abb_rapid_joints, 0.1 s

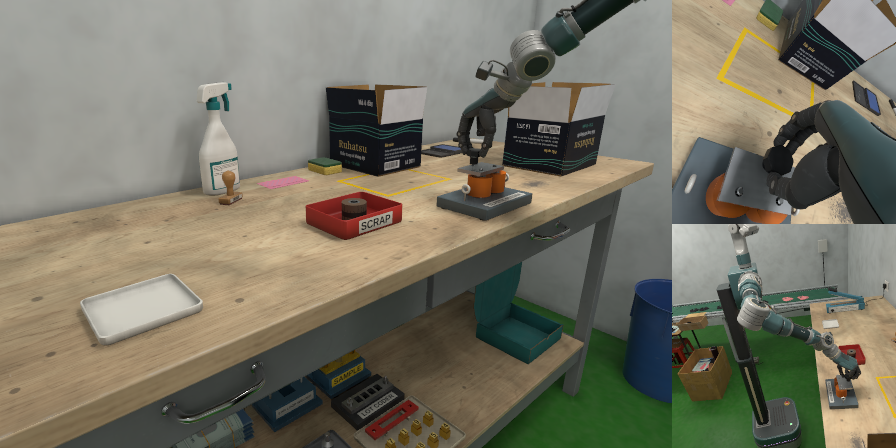R joints 28 92 -64 98 43 -27 66, 431 -518 124, 0 2 -100, 92 -39 -1, 28, tips 14 26 124, 24 69 125, 6 69 125, -11 43 56, -22 42 51. Torso joints 916. Base. Camera 47 443 317, 60 -72 -35, -78 -63 -2
MoveAbsJ [27.6,92.0,-64.5,98.4,43.4,-26.8,65.5], vmax, fine, tool0;
g_MoveTo 27.8;
Set_thumb [14.4,26.4,123.6];
Set_index [23.9,69.5,125.1];
Set_middle [5.5,68.9,125.1];
Set_ring [-10.5,42.6,55.8];
Set_little [-22.2,42.1,50.9];
Set_torso [915.5];
Set_base [0.0,0.0,0.0];

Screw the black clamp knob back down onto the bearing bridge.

MoveAbsJ [28.8,89.2,-63.3,101.6,35.7,-44.1,87.2], vmax, fine, tool0;
g_MoveTo 12.7;
Set_thumb [16.5,40.4,119.9];
Set_index [22.8,61.6,124.0];
Set_middle [5.4,59.9,122.2];
Set_ring [-10.7,42.8,55.5];
Set_little [-21.6,41.8,50.9];
